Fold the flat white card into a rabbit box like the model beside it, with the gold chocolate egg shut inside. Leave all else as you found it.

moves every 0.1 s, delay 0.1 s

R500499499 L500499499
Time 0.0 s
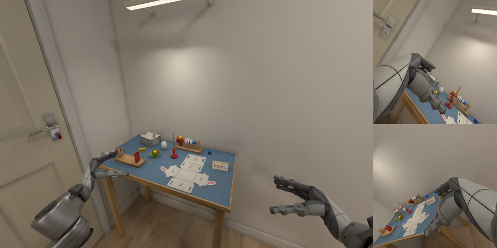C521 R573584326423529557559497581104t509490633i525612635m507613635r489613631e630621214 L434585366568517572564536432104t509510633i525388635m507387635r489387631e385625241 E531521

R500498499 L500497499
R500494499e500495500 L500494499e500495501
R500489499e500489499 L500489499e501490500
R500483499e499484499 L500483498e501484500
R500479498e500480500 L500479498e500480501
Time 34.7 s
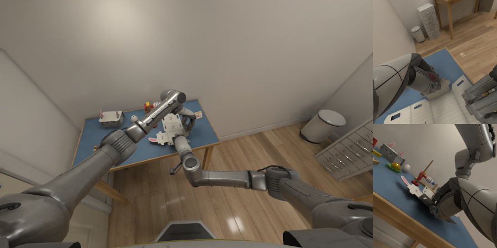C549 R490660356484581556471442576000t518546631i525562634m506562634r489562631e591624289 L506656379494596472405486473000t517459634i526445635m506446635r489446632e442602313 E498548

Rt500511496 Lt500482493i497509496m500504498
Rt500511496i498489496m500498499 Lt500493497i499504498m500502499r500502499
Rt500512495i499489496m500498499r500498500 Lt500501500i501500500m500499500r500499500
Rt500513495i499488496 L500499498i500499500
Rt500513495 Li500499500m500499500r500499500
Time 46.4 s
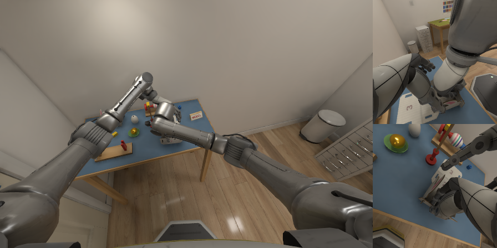C549 R478657361510592463487538591000t518544633i524559635m506560634r488558633e554608312 L478636378508590457401501484104t509510633i525388635m507387636r488387631e422593315 E498548

Rt500499500i500501500m500501501r500501500 L486489518510500502500t502489501i500511501m500510500r500509500
Rm500502501 L482490517512500502500t502489500i500510500m500510499r500510500
R500492498502500500500t500500499i500501499m500502500r499501500e503496504 L480492511512500502500t502489500i500510500m500510500r500510500
R500476496507500501500t500499500i500501500m500502500r500502500e513487512 L478495503510501501500t502489500i500510500m500510500r500511500
R503463495511500502500t499496500i500505500m500504500r500504500e521482515 L476497498508501501500t501495500i500510500m500511500r500511500
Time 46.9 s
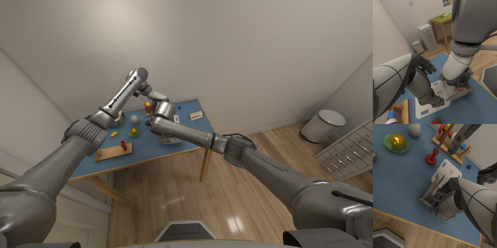C549 R478654361510593465487536592004t517541633i524560635m506562635r488560633e557606314 L469632386505597475401502485073t512492634i525405636m506402635r488401631e416591314 E498548

R507461497512499505500t499491500i500508500m500508500r500508499e525488509 L475498496507501500500t501496500i500504500m500511500r500510500
R512465500512498509500t499491500i500508500r500508499e529497502 L474498496506501500500t501497500i500504500m500505500r500504500
R518471503511497512500t499494501r500508499 L474499496505502500500t500501500i500501500m500500499r500503500
R523478506510497513500i501502501 L475499496504502500500t500495500i500504500m500501500
R529488508508496513500t499496501i501504501m500504500r500505500 L477498496504501500500t500501500i500501500m500501500r500501500
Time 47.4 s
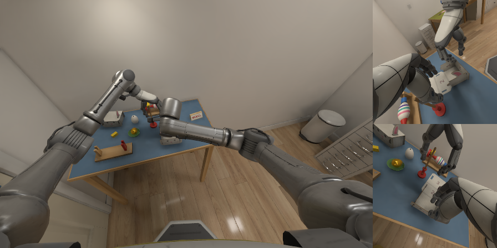C549 R483636362496599487480512597022t515532634i524569635m506570635r489570632e575605315 L455632386505599487401503488059t512487634i525413636m506412635r488412631e405593308 E498548

R534495511505495514500t499493500i500507500m500507500r500507500 L479499497504501501500t500499500m500501500r500501500
R540498514501494515500t498490500i500510500m500510500r500509500 L481500497504501501500t500499500m500501500
R544500518499492515500t498489500i500511500m500510500r500511500e552496482 L481498497503501500500
R542501520497492516500t498489500i500511500m500511500r500511500e547490485 L480499497503501500500t500499500
R537502521495492516500t498489499i500511500m500511500r500511500e536488490 L478502497503501500500
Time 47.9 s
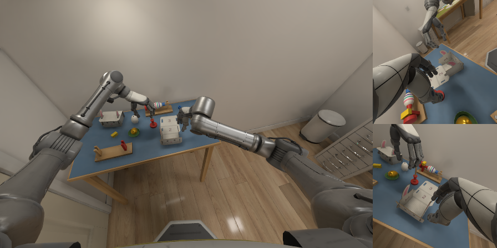C549 R502634370472595489467501595046t514520634i525582635m506582635r489583632e601605305 L443632385505600494401504490054t513485634i525414636m506414635r488413632e398594304 E498548

R529508524494492515500t498489499i500511500m500511500r500511500 L475507497503502500500
R522515528494491514500t498489500i500511500m500511500r500511500 L471513497502502500500
R518524531493491514500t499492500i500508500 L467522496502501500500
R515528532493492513500t499495500 L468526496502501499500
R512527529494493511500 L472525497502502499500
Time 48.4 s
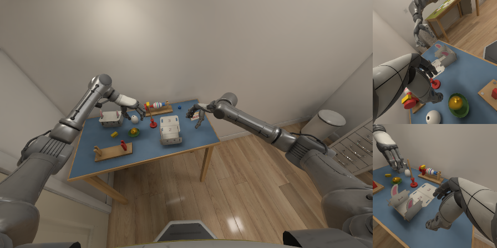C549 R514643384451582471452502588077t511505634i525598635m506598635r488598632e605599308 L427640384505600498400505493054t513485634i525414636m506414635r488413632e393595300 E498548

R508520520496494509500 L479519497502501500500
R504510509 L489509497
hold
hold
hold
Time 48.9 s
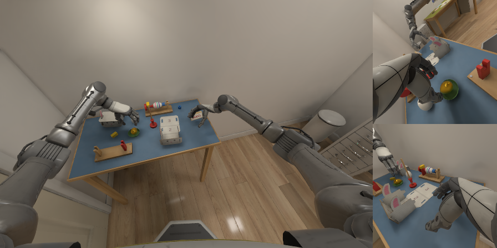C549 R517649391445575464446501584079t511503634i525598635m506598635r488599632e599599311 L420647383506600500400506494054t513485634i525414636m506414635r488413632e392596298 E498548

R501499499500500500500
L501500500500501500500t500499500i500501500m500501500r500501500
R500499499 L502509499500506500500t500497500i500502500
L504521498500513500500t500499500i500501500
L504527498500515500500
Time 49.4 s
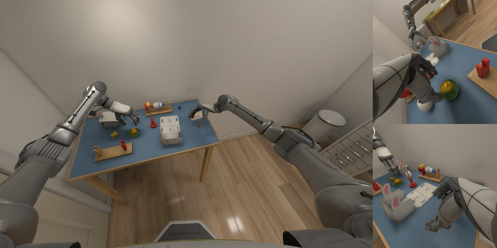C549 R517649391445575464446501584079t511503634i525598635m506598635r488599632e599599311 L420650383506600500400506500052t513483634i525415636m506414635r488414632e396595302 E498548

L504526499501512501500t500499500i500502500m500501500r500501500
L503521498501508501500t501496500i500505500m500504500r500505500
L502514498i500506500m500505500
L501507498t501496500i500506500m500505500r500505500
Lt501496500i500506500m500505500r500505500
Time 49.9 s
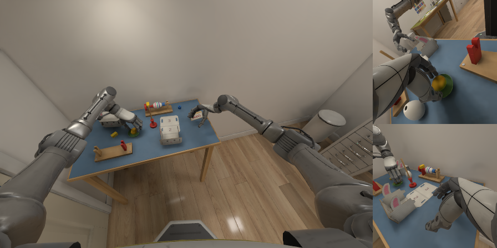C549 R517649391445575464446501584079t511503634i525598635m506598635r488599632e599599311 L422662383506600500402506516044t514480634i525420636m506419635r489419632e403594307 E498548

Li500506500m500505500r500506500
Lt501496500i500506500m500505500r500506500
Lt500501500i500501499m500505500r500506500
Lm500505500r500506500
Lm500505500r500506500
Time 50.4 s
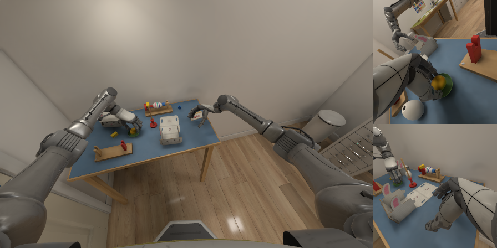C549 R517649391445575464446501584079t511503634i525598635m506598635r488599632e598599311 L422662383505600500401505516036t514478634i525425636m506427635r489427632e403594307 E498548

Lm500505500r500506500
Li500499500m500505500r500506500
Lt500497500m500500499r500500499
Lt501492499i500502500m500500499r500498500
Lt501489498i500505499m500501499
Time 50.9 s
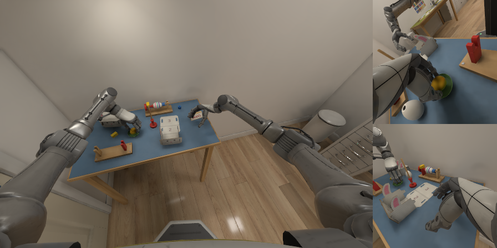C549 R517649391445575464446501584079t511503634i525598635m506598635r488599632e599599311 L422662383505600500401505516035t514479634i525424635m506430635r489434631e403594307 E498548

Lt501491498m500503499
L501498498t500492499i499505499m500505499r500501500
L501497498t500492499
Lt500492499
L501498498t500492499
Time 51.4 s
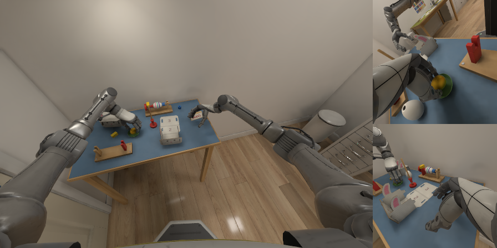C549 R517649391445575464446501584079t511503634i525598635m506598635r488599632e599599311 L422662383505600500401505516032t514476634i524425635m506430635r489433631e403594307 E498548

Lt500492499
Lt500492499
L501493498t500491499
L500480498t500491499
L500468498t500491499
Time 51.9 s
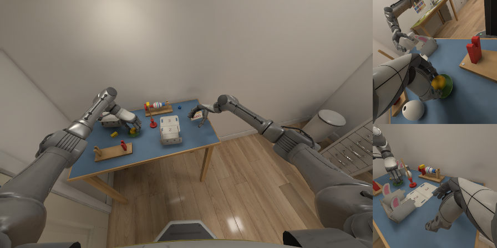C549 R517650391445575464446501584079t511503634i525598635m506598635r488599632e599599311 L422660383505600500401505516032t514476634i524425635m506431635r489433631e401594306 E498548

L500463498t500492498
L503463497500498500500t500492498
L508465497501495500500t500492498e486495494
L513467496502491500500t500492499
L519468495504487500500t500492499
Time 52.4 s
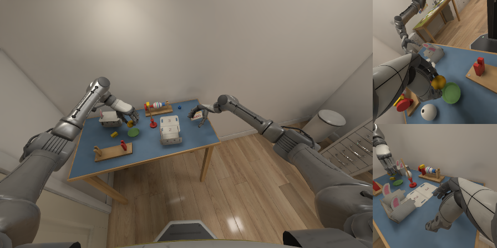C549 R517649391445575463446501584079t511503634i525598635m506598635r488599632e599599311 L424641383504600501401504511032t514476634i524425635m506431635r489433631e392592301 E498548

L524470494505485499500t500492499
L528474494504483499500t500491499
L529480494503482499500t499491499
L529487494503482499500t499491498
L528493494502483499500t499491498
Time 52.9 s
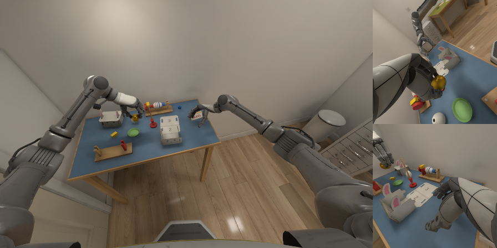C549 R517649391445575464446501584079t511503634i525598635m506598635r488599632e598599311 L437628381502599510402504481032t514476635i524425635m506431635r489433631e388599292 E498548

L527497494500483499500t499492498i500504500
L527498495500482498500t499492498
L529499494500482498500t499492498i500504499
L529499494501482498500t499492499
L529500494500482499500t499491499
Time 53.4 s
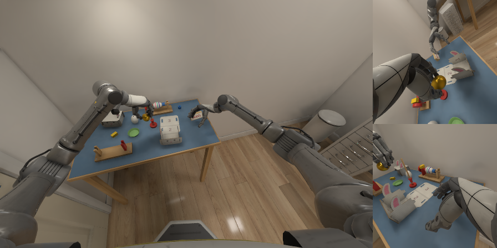C549 R517649391445575463446501584079t511503634i525598635m506598635r488599632e598599311 L452626378501599511414507449032t514476634i525426635m506431635r489433631e393608288 E498548

L528500495500482499500t499491499
L527502495500483499500t499491498
L527506495499483499500t499491498
L527511495497483499500t499491498
L527516495496483499500t499492499
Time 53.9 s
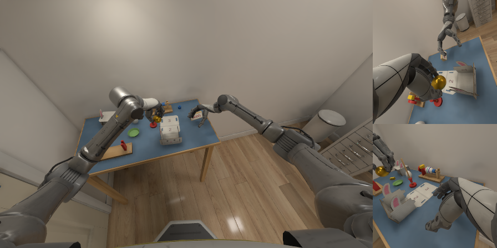C549 R516649391445575464446501584079t511503634i525598635m506598635r488599632e598599311 L467629376500600510436507424032t514476634i525425635m506431635r489433631e407618288 E498548

L526520496495483499500t499492499
L523520496495485499500t499492499
L520517496496487500500t499491498
L515513497497490500500t499491498
L508506498t499491498
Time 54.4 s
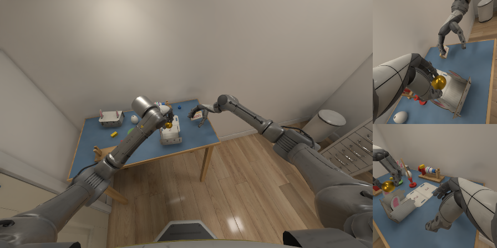C549 R516649391445575464446501584079t511503634i525598635m506598635r488599632e598599311 L480639374500600501460501408032t514476634i525426635m506431635r489433631e421624287 E498548

Lt499492499
Lt499492499
Lt499491499
Lt499491498
Lt499491498
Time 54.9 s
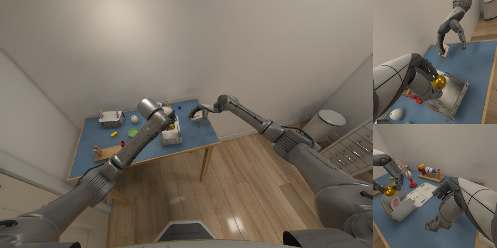C549 R516649391445575464446501584079t511503634i525598635m506598635r488599632e598599311 L481640374500600500462500407032t514476635i525426635m506431635r489433631e422625286 E498548

L498499500t498491498
Lt498492498
Lt498492498
Lt498491498
Lt498491499
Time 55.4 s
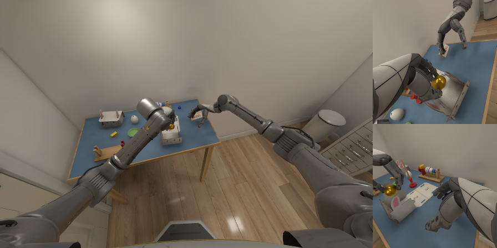C549 R516649391445575464446501584079t511503634i525598635m506598635r488599632e598599311 L480640374500600500462500408032t514476634i525426635m506431635r489433631e422624287 E498548

L500500499t498491499
L500509499t498491499
L499521498t498491498
L499529498500499500500t498491498
L500532498t498491498
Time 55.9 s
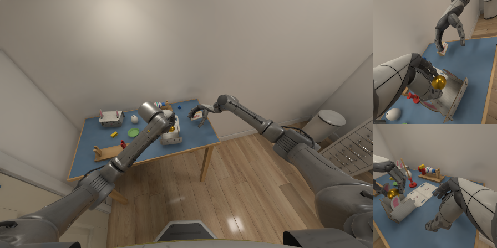C549 R516649391445575464446501584079t511503634i525598635m506598635r488599632e598599311 L480648374500600500462500407032t514476634i525426635m506431635r489433631e422627283 E498548

L500530498t498491498
L500525498t498491498
L500518498t498491498
L499512499t498493499i500503500m500503499
L499506499t499497500i500501500m500501500
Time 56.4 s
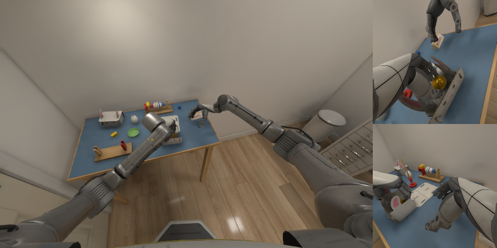C549 R516649391445575464446501584079t511503634i525598635m506598635r488599632e598599311 L480660373500600500463500407032t514476634i525425635m506431635r489433631e423630279 E498548

Lt500501500i500500499m500499500
Li500499500r500499500
Lm500499500r500498500
Lt500501500i500499500m500499500
Lt500503500i500497500m500497500r500497500
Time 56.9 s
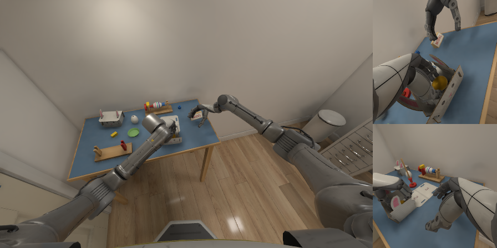C549 R516649392445575464446501584079t511503634i525598635m506598635r488599632e598599311 L480661373500600500463500407035t514478634i525424635m506429636r489432631e423630279 E498548

Lt499505500i500494500m500493500r500493500
Lt499505500i500493501m500488500r500489500
Lt500502500i500495500m500491500r500488500
Li500498500r500491500
hold
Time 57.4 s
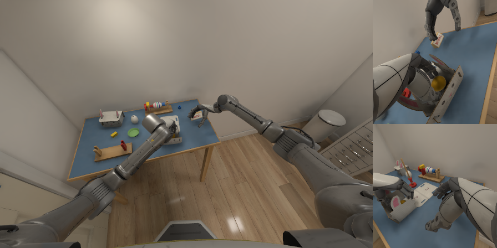C549 R516649392445575464446501584079t511503634i525598635m506598635r488599632e598599311 L480661373500600500463500407049t513482634i525417635m507417636r488418632e423630279 E498548

hold
L500498499
L500496499
L500486499500497500500
L499474499500494500500t500497500i500501500m500502500r500501500
L500472499500492500500t501494500i500505500m500505500r500505500
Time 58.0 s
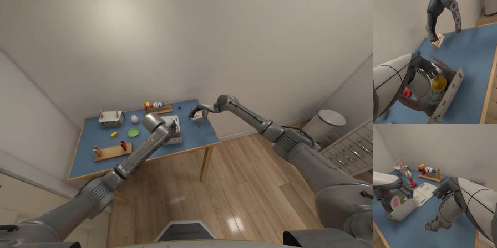C549 R516649391445575464446501584079t511503634i525598635m506598635r488599632e598599311 L480657373500600500466500406049t513482634i525417635m507417636r488416631e424629280 E498548

L500478498500489500500t501491500i500508500m500508500r500508500
L501485496500485500500t502490500i500510500m500510500r500510500
L503489493500483500500t501496500i500505500m500506500r500505500e516502501
L504491490500481501500t501496500i500505500m500505500r500505500e506498504
L504493488500481501500t500499500i500501500m500501500r500504500e499495508
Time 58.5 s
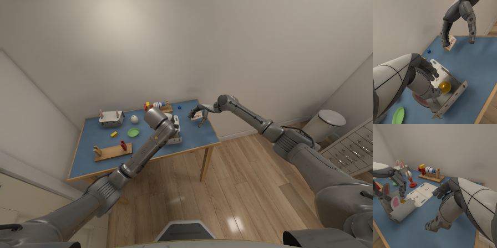C549 R516649392445575464446501584079t511503634i525598635m506598635r488599632e598599311 L481648371501600500491500400028t515472634i525427635m507428636r489426632e429630281 E498548

L503495488500484500500t500495499i499504499m500502499r500503500e501498505
L503497487500488500500t500499500i500502500m500501500e507502500
L503501484500493500500t500498500i500501500m500501500e503502497
L503506482t500495499i500502500m500502500e497503493
L502511485t500501500i500499500m500501500e497504492
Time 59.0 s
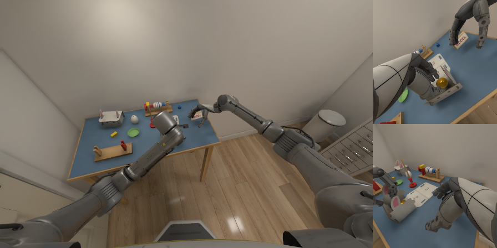C549 R516649392445575464446501584079t511503634i525598635m506598635r488599632e598599311 L483647364500600501514501401022t515469634i525430635m506430635r489430631e429631279 E498548

L501515489499500500500t500501500i500501500m500501500r500502500e498504491
L500517494t500498501i500503500m500504500r500505500
L500517498i500504500m500505500r500505500
L500511499t501496500i500504500m500505500r500506500
L499503499t501495500i500504500m500505500r500506500
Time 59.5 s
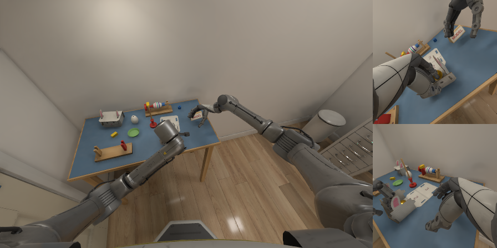C549 R516650392445575464446501584079t511503634i525598635m506598635r488599632e598599311 L484656361500600500514500401015t516465635i525434635m506435635r489434632e429633275 E498548

Lt501495500i500504500m500505500r500506500
Li500505500m500505500r500506500
Lt501495500i500505500m500505500r500505500
Lt501495500i500505500m500505500
Lt501495500i500505500
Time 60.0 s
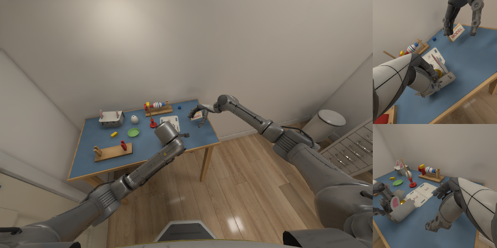C549 R516650392445575464446501584079t511503634i525598635m506598635r488599632e598599311 L484656361500600500514500401001t517459635i525440635m506442636r489443632e429633275 E498548

Lt500498499i500501500m500501499r500502499
L500500499t501493497i499502498m500502498
Lt501491496i499503498m500503498r500502499
Lt501491497
Lt501491497i499505498m500504498
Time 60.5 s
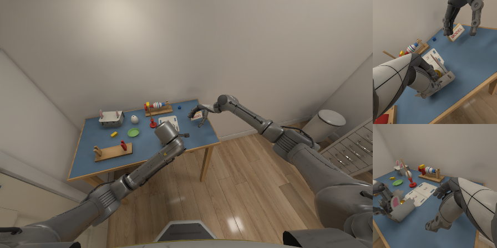C549 R516650392445575464446501584079t511503634i525598635m506598635r488599632e598599311 L484656361500600500514500401000t517457634i525442635m507443635r489445631e429633275 E498548

R499500498500500501500 L501499496505500501500t501485495i498508497m499506498r500502499
R498502497499499502500 L502499493510500502500t502480492i498511496m499507497
R498504495498499503500 L504500491514500503500t502480492
R498505495498499503500 L505501490517500504500t502480492
R497506496498499503500 L506501489518500503500t501480492i498511495e492506482
